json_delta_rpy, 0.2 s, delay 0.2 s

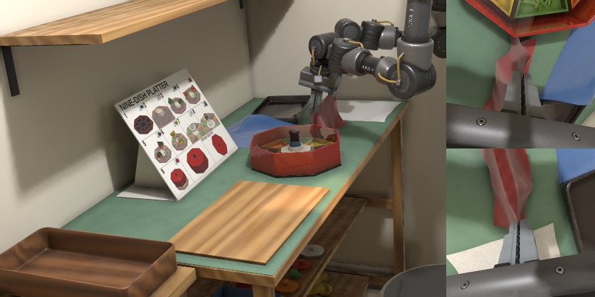R 395 -137 112, 26 10 -96, 96 -13 25, 2. L 416 45 111, 25 -15 -96, 96 -10 26, 2. Base. Camera -71 2077 695, 35 -88 -31, -94 -33 -10

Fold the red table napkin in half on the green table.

{"right": {"position": {"x": 2.5, "y": -0.7, "z": 4.2}, "rotation": {"roll": 0.4, "pitch": -0.7, "yaw": 0.0}, "grip": 0.00}, "left": {"position": {"x": 2.1, "y": -0.2, "z": 3.6}, "rotation": {"roll": -0.4, "pitch": -1.0, "yaw": 0.0}, "grip": 0.05}}
